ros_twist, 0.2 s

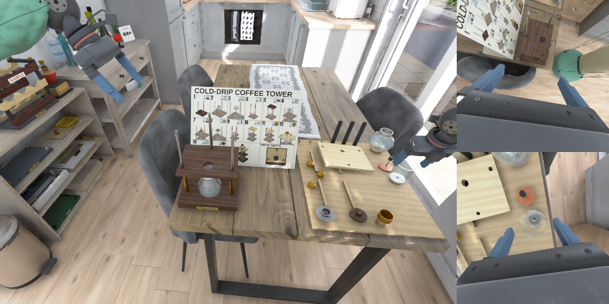R 639 -681 110, 25 -4 -97, -18 -98 0, 80. L 737 203 379, -10 -52 -85, -98 19 1, 110. Base. Camera 144 -10 644, 75 -7 -66, -9 -100 0

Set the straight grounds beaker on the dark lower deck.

right_twist: {linear: {x: 0.023, y: 0.001, z: -0.075}, angular: {x: 0.00, y: 0.00, z: 0.00}}
right_gripper: {position: 0.080}
left_twist: {linear: {x: 0.002, y: -0.001, z: -0.001}, angular: {x: 0.00, y: 0.00, z: 0.00}}
left_gripper: {position: 0.110}
cmd_vel: {linear: {x: 0.000, y: 0.000}, angular: {z: 0.00}}
